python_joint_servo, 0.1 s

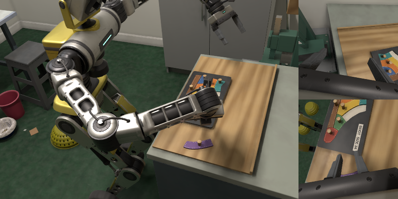R joints 81 41 -77 77 -68 87 -74, 498 -153 78, -17 50 -85, 95 32 0, 32. L joints 100 71 -99 101 -87 45 0, 550 298 131, 61 -36 -71, -50 -87 0, 110. Torso joints 328. Base. Camera 631 -850 809, -31 68 -66, 94 31 -12
right.servo_j([1.415, 0.715, -1.338, 1.337, -1.180, 1.513, -1.285])
right.gripper.move(0.032)
left.servo_j([1.741, 1.243, -1.722, 1.768, -1.510, 0.785, -0.001])
left.gripper.move(0.110)
torso.move(0.328)
base.move(0.000, 0.000, 0.000)

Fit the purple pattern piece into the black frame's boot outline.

right.servo_j([1.417, 0.785, -1.337, 1.297, -1.209, 1.552, -1.357])
left.servo_j([1.741, 1.242, -1.722, 1.768, -1.511, 0.786, 0.000])
